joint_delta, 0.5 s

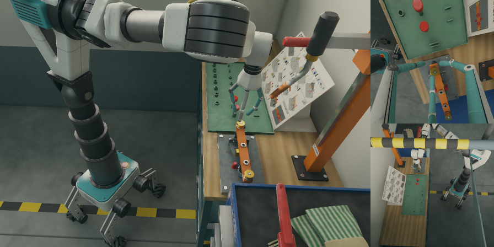R joints 41 112 -66 125 90 -60 124, 286 -581 922, 1 0 -100, -30 -95 -1, 45, tips 0 -29 200, 25 14 200, -25 15 199. Torso joints 401. Base. Camera -420 -735 1583, 60 34 -72, 51 -86 2

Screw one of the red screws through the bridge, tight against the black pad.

R494466518494480488037499t500500500i500500500m500500500 B500500500
